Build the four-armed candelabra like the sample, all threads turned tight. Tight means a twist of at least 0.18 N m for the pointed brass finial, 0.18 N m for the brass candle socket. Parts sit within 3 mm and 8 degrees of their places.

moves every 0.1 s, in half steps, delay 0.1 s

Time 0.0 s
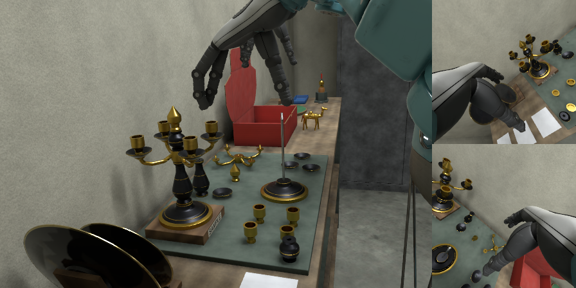C517 R529521475500600500405500531096t515488623i521606624m504606625e584486532 L509525378500600500595500468096t515512623i521394624m504394625e548512308

hold
B502497500
B507491500
B509488500
B506492500
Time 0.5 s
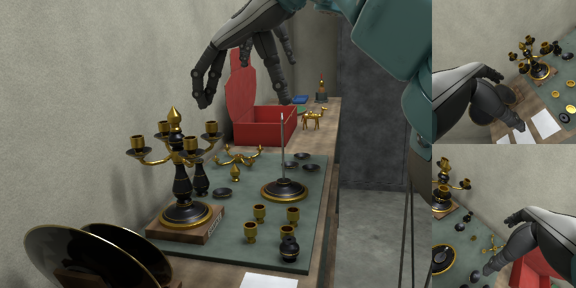C517 R528522478500600500405500532096t515488623i521606624m504606625e583486536 L507525382500600500595500469096t515512623i521394624m504394625e546512312

hold
hold
hold
hold
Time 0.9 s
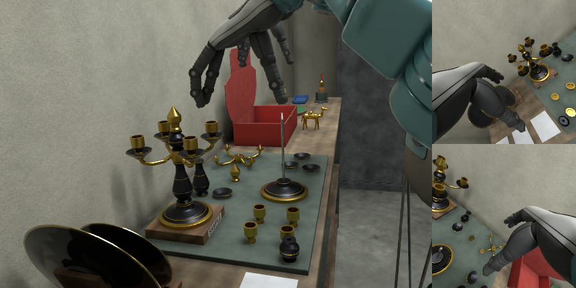C517 R528521479500600500405500531096t515488623i521606624m504606625e583486537 L507525382500600500595500469096t515512623i521394624m504394625e546512313

hold
hold
R486514492500494500500t500501501i500499501m500498500
R470530490500488500500t500507501i500493501m500493500
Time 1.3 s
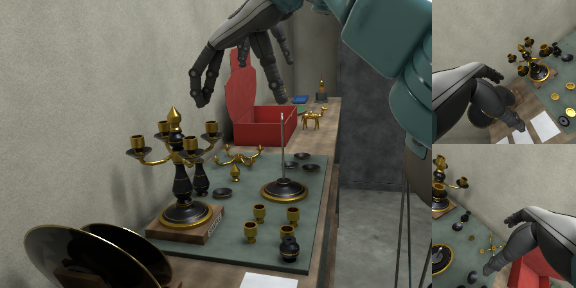C517 R527522478500600500405500530096t515488623i521605624m504606625e583486536 L507525382500600500595500469096t515512623i521394624m504394625e546512313

R455546483500480500500t500511501i500488501m500488500
R446554476500474500500t500515501i500486500m500488500
R438564472500472500500t500513500i500488500m500488500
R434570472499470503500t500512500i500488500m500488500
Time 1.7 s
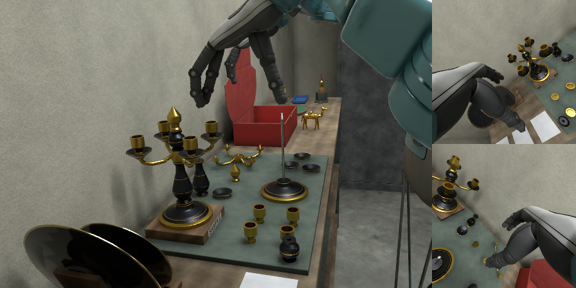C517 R516534474501600500401501513071t515504625i521589625m504591625e578494533 L507525382500600500595500469096t515512623i521394624m504394625e546512313

R432572473499468503500t500513500i500487500m500488500
R432570473499468503500t500511500i500490500m500488500e476536471
R432568473501470502500i500497500m500498500
R434566474501470502500t500499500i500498500m500499500
